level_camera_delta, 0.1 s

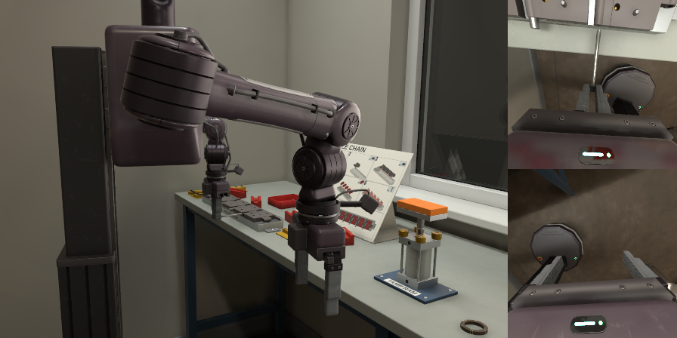R 101 332 736, -1 100 0, 28 0 -96, 110. L -123 425 1530, 0 100 0, 48 0 -88, 10. Base. Camera 471, 0 17 98, 100 0 0

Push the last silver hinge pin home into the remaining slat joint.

R500500500 L500505500500500500490
